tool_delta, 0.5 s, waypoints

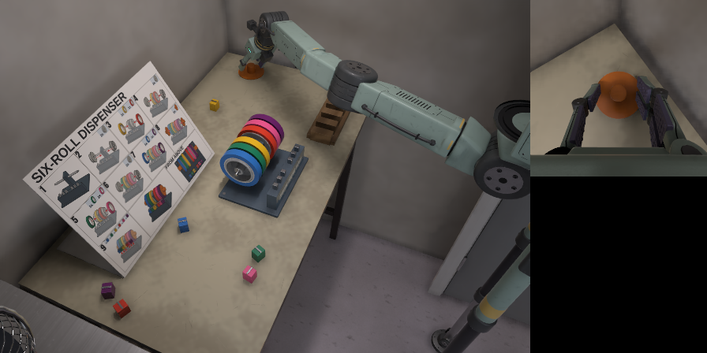R -54 828 1250, -30 83 48, 85 0 53, 58. Base. Camera 864, -1 74 67, 100 1 0

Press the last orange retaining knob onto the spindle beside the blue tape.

R500499500500500500460 B500500500
